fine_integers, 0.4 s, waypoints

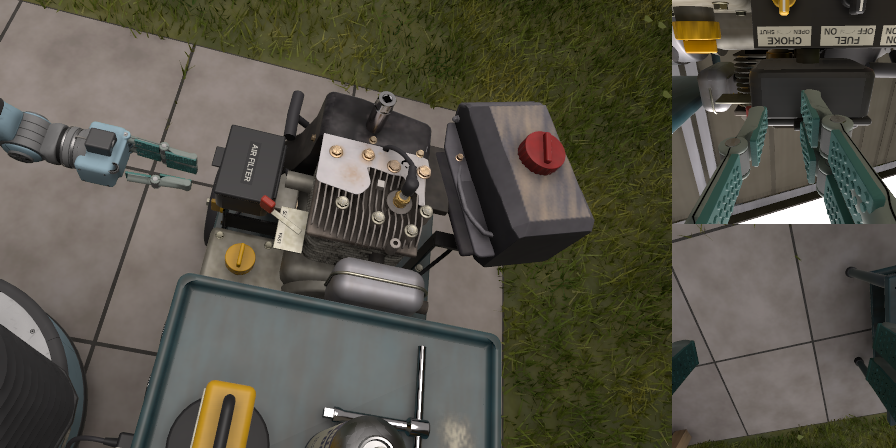R 454 -212 621, 0 0 -100, 0 100 0, 120. L 279 458 556, 97 23 0, -23 97 0, 26. Camera 513 90 1329, 2 46 -89, 91 36 21
45422,-21196,62103,-2,-31413,6,11993,27920,45850,55630,-1794,15628,1859,2575

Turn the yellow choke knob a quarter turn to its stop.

45426,-21186,58088,-1,-31416,4,11999,27945,45851,51623,-1794,15634,1858,2575
